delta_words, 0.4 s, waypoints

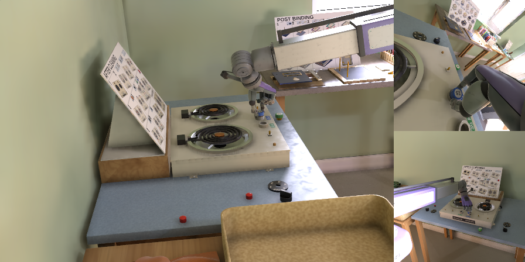R 176 576 1488, -1 100 0, 68 1 73, 7, tips 15 28 122, 15 67 123, 7 33 70, -8 29 64, -17 31 56. Base. Camera 662, -3 39 92, 100 8 0

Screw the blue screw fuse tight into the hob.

R left 1 near 1 cw 9 tipright 1 close 7t503515495i502485497m500500500r500500499l501500501 B500500500
